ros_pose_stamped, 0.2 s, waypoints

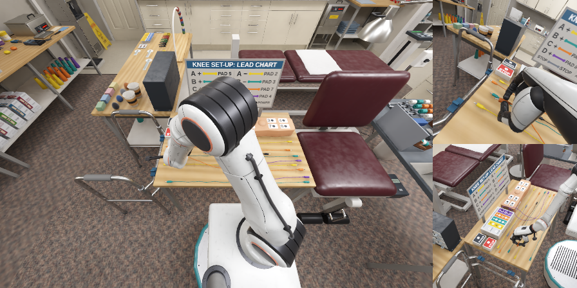R 472 405 95, 4 23 -97, 100 7 6, 0, tips 25 54 154, 26 80 156, 9 64 89, -15 61 79, -31 59 72. Base. Head 0 54. Camera 13 158 864, 58 0 -81, 0 -100 0
pose: {position: {x: 0.4718, y: 0.4052, z: 0.0952}, orientation: {x: -0.674, y: -0.730, z: -0.097, w: 0.062}}
gripper: {position: 0.0000}
thumb: {thumb_x: 0.0249, thumb_y: 0.0543, thumb_z: 0.1538}
index: {index_x: 0.0260, index_y: 0.0796, index_z: 0.1558}
middle: {middle_x: 0.0094, middle_y: 0.0642, middle_z: 0.0893}
ring: {ring_x: -0.0147, ring_y: 0.0607, ring_z: 0.0793}
little: {little_x: -0.0313, little_y: 0.0594, little_z: 0.0719}
base: {forward: 0.0000, left: 0.0000, turn_left: 0.000}
head: {pan: 0.001, tilt: 0.951}

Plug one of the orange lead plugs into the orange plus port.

pose: {position: {x: 0.4859, y: 0.3941, z: 0.1060}, orientation: {x: -0.668, y: -0.740, z: -0.073, w: 0.024}}
thumb: {thumb_x: 0.0279, thumb_y: 0.0733, thumb_z: 0.1438}
index: {index_x: 0.0300, index_y: 0.0616, index_z: 0.1459}
middle: {middle_x: 0.0094, middle_y: 0.0642, middle_z: 0.0883}
ring: {ring_x: -0.0151, ring_y: 0.0610, ring_z: 0.0789}
little: {little_x: -0.0306, little_y: 0.0594, little_z: 0.0719}
